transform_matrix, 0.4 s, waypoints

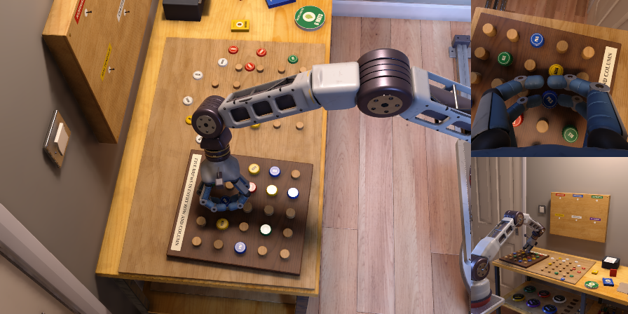R 988 160 63, -12 49 -86, 98 21 -1, 4, tips 18 -14 126, 18 5 125, -18 20 131, -18 -20 131. Base. Camera 821 720 1370, 11 -47 -88, -99 -11 -6
matrix: -0.179 0.977 -0.116 0.988 0.845 0.213 0.490 0.160 0.503 -0.010 -0.864 0.063; gripper: 0.004; thumb: 0.018 -0.014 0.126; index: 0.018 0.005 0.125; middle: -0.018 0.020 0.131; ring: -0.018 -0.020 0.131
base: 0.000 0.000 0.000

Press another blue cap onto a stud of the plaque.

matrix: -0.181 0.977 -0.114 0.988 0.849 0.214 0.483 0.159 0.496 -0.010 -0.868 0.057; thumb: 0.018 -0.015 0.127; middle: -0.018 0.003 0.122; ring: -0.018 -0.003 0.122
